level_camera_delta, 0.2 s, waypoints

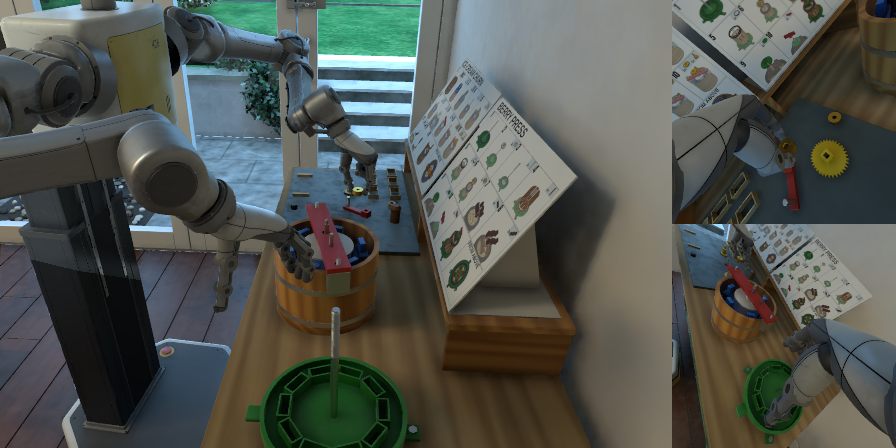R -100 406 543, 0 100 0, 78 0 63, 104, tips 9 -10 133, 25 112 135, 6 113 135, -11 113 131. L 66 548 1143, 0 100 0, -90 0 43, 10, tips 16 -34 134, 16 -71 135, 7 -49 68, -11 -46 60. Base. Camera 1463, 1 50 87, 100 -2 0

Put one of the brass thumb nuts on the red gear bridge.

R500500500500500500500t500500500i500500500m500500500r500500500 L492473438500494500490t500484495i502517495m500500500r500500500 B500500500
